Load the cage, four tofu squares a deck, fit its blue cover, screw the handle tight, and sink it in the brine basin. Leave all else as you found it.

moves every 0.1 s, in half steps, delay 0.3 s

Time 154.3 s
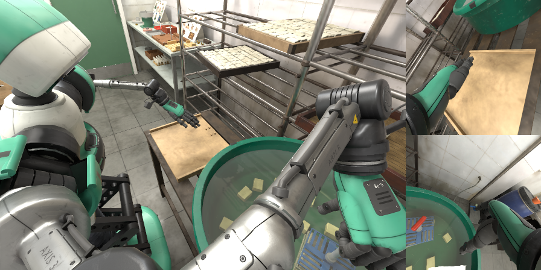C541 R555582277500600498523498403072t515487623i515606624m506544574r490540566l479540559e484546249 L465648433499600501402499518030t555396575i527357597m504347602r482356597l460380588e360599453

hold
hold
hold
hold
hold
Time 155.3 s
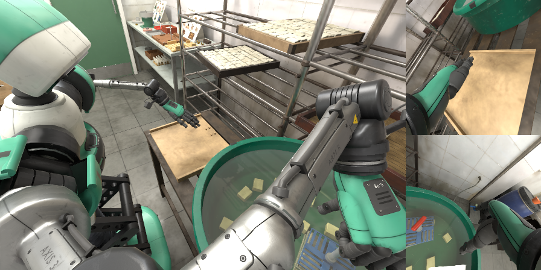C541 R555582277500600498523498403072t515487623i515606624m506544574r490540566l479540559e484546249 L465648433499600501402499518030t555396575i527357597m504347602r482356597l460379588e360599453

Ll500498497
hold
hold
hold
hold
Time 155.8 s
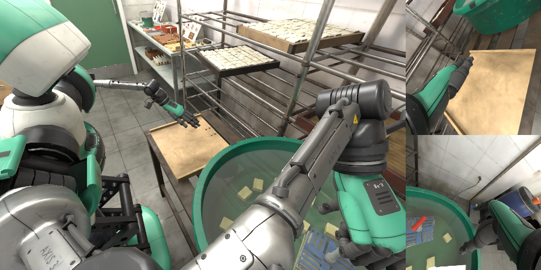C541 R555582277500600498523498403072t515487623i515606624m506544574r490540566l479540559e484546249 L465648433499600501402499518030t555396575i527357597m504347602r482356597l461379588e360599453

hold
hold
hold
hold
hold
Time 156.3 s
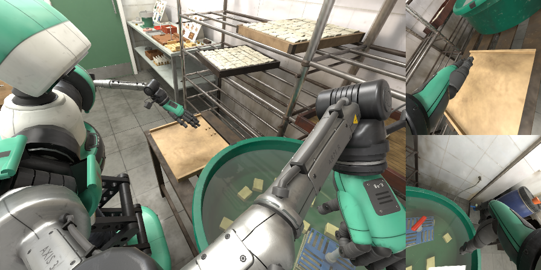C541 R555582277500600498523498403072t515487623i515606624m506544574r490540566l479540559e484546249 L465648433499600501402499518030t555396575i527357597m504347602r482356597l461379588e360599453

done
